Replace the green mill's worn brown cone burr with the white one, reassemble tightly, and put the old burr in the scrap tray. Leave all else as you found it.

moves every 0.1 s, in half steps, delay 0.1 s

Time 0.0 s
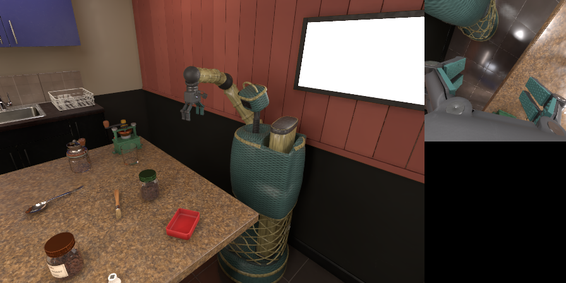C525 R473607554500600500444500417112e521575662

hold
B500500501
B500500504
B500500509
B500500514
B500500519
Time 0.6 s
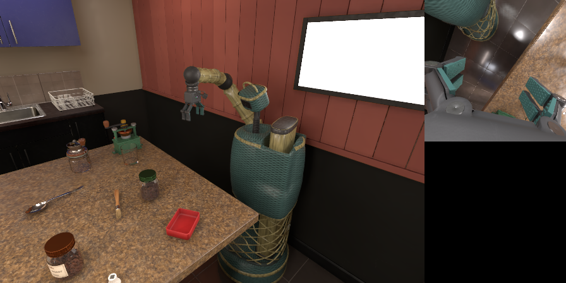C525 R473607553500600500445500416112e519575660

B500500523
B500500527
B500500531
R500500497 B500500536
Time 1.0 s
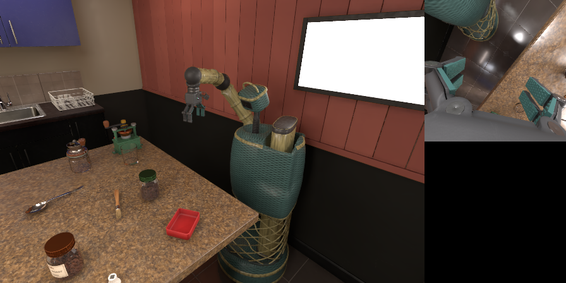C525 R475607545500600500451500413112e513575655

B500500540
B500500544
B500500548
B500500552
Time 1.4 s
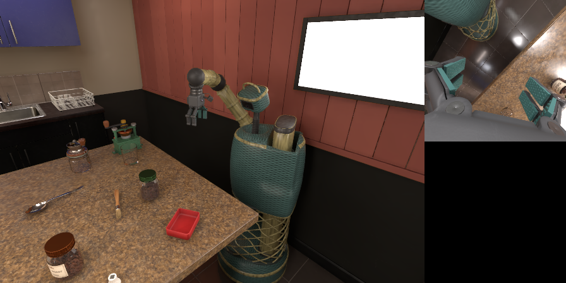C525 R481607532500600500463500407112e505575646

B500500556
B500500559
B500500562
B500500565
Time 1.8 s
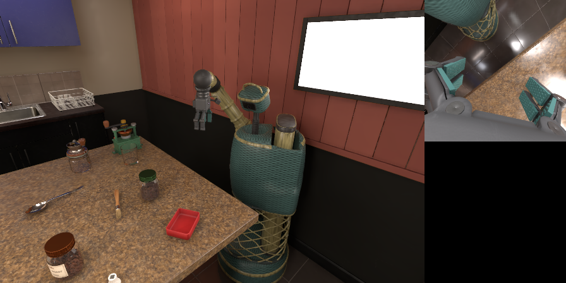C525 R491607516500600500479500402112e495575632

B500500568
R502500499 B500500571
B500500574
B500500577
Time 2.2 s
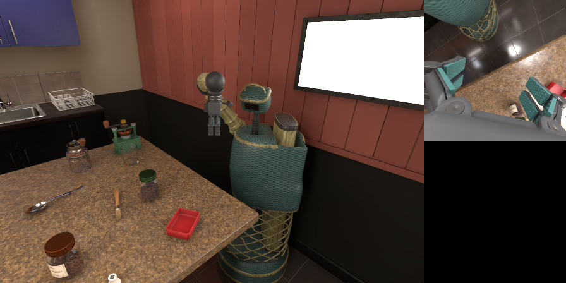C525 R507607499500600501500501400112e486575613

B500500579
B500500580
B500500582
B500500584
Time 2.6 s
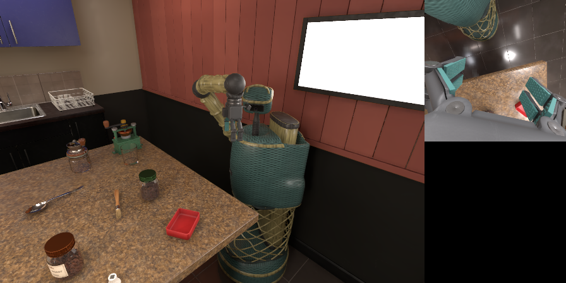C525 R528607485500600500523501403112e482575590

B500500585
B500500586
B500500587
B500500588
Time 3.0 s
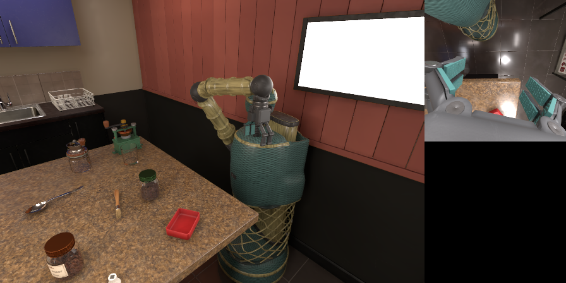C525 R555607475500600500547501412112e483575565

B500500588
B500500588
B500500588
B500500587
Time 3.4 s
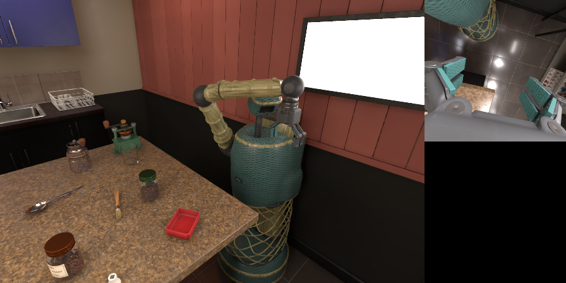C525 R584607473500600500569501428112e491575540

B500500587
B500500586
B500500585
B500500583
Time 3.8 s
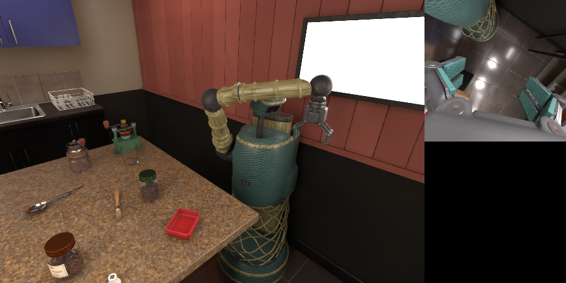C525 R613607478499600500585501448112e505575519

B500500582
B500500580
B500500579
B500500576
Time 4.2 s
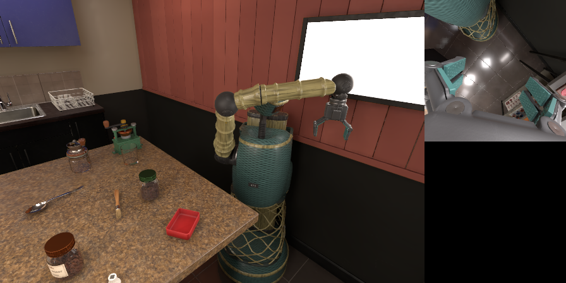C525 R637607489499600500595501470112e523575503

B500500574
B500500571
B500500568
B500500565
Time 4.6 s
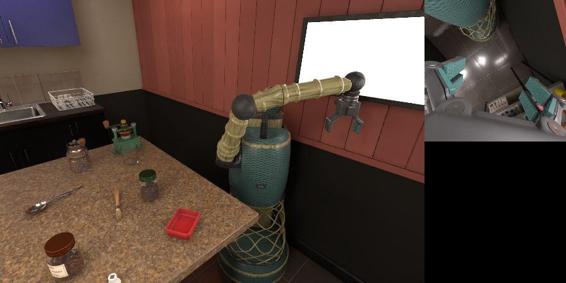C525 R656607504499600500600501492112e541575493

B500500562
B500500559
B500500555
B500500552
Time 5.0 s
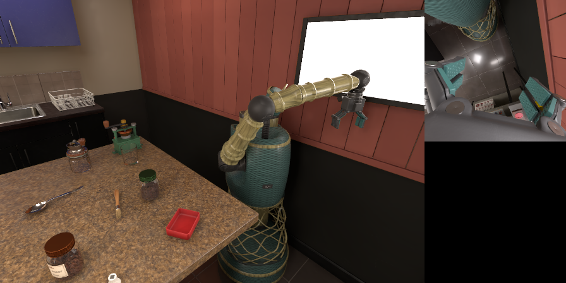C525 R669607520499600500599501510112e558575488

B500500547
R499500498 B500500544
B500500540
B500500535
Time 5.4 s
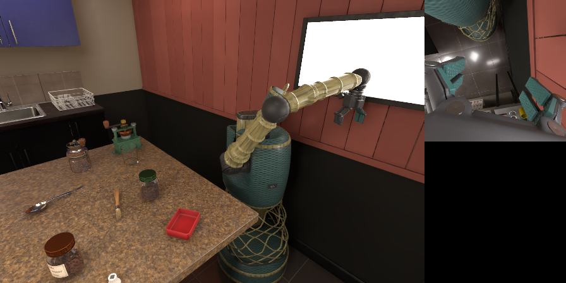C525 R677607533500600500597501524112e570575485

B500500531
B500500527
B500500523
B500500518
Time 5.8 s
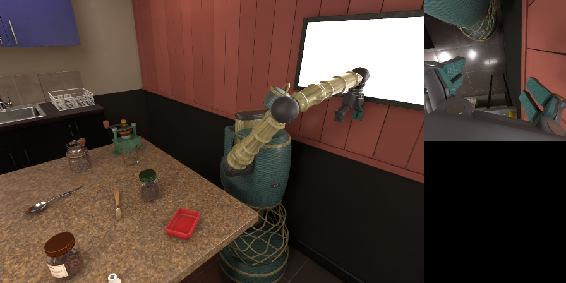C525 R681607542500600500595501533112e579575485

R499498498 B500500513
B500500508
B500500504
hold
